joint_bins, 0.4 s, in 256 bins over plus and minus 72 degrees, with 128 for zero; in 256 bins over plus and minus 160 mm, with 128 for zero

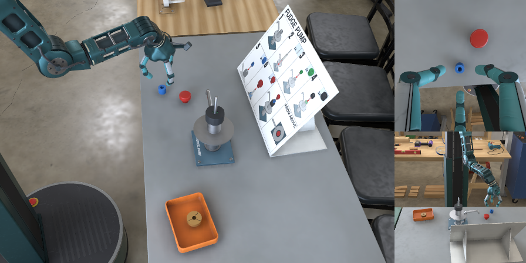R joints -8 14 81 23 -60 143, 520 103 885, 4 0 -100, -77 -64 -3, 67, tips 0 -42 152, 37 21 152, -36 21 152. Torso joints 811. Base. Camera 231 -889 1817, 25 59 -77, 93 -37 2

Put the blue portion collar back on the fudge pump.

127 131 120 129 131 127 117 128 128 128 128 128 128 128 128 128 128 128 128 128
